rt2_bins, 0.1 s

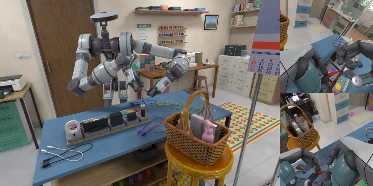R 559 358 223, -6 66 -75, 96 -17 -23, 9, tips 24 37 133, 26 79 135, 9 54 93. L 559 396 189, -28 -75 -60, -96 18 22, 0, tips 24 -44 133, 27 -69 136, 9 -56 79. Base. Camera 1573 432 576, -93 -9 -35, -8 100 -4

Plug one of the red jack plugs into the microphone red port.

0 128 128 128 128 128 128 235 128 128 128 128 128 128 128 128 128 128 128 128 128 128 128 255 128 128 128 128 128 128 128 128 128 128 128 128
